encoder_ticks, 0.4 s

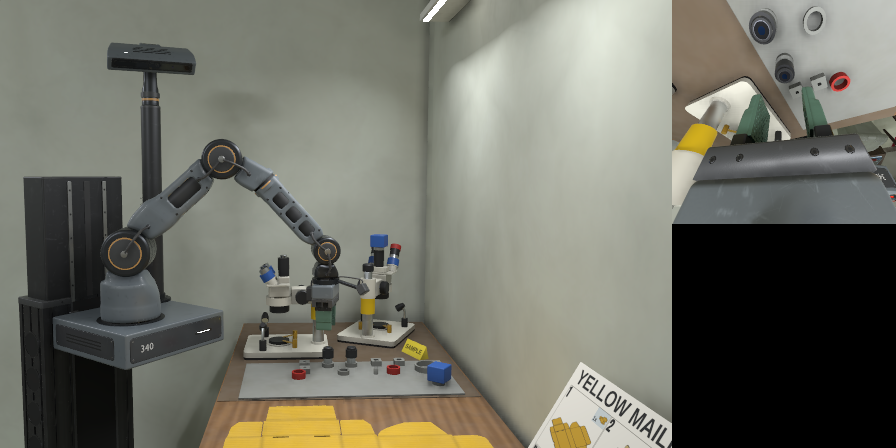R joints -43 39 99 0 42 18, 413 324 920, 0 0 -100, 41 -91 0, 42. Torso joints 546. Base. Camera 1295 -915 1306, -56 82 -9, 82 57 1
1564,2488,3174,2048,2526,2256,42,546,0,0,2048

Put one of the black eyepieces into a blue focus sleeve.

1569,2550,3151,2050,2490,2255,42,546,0,0,2048
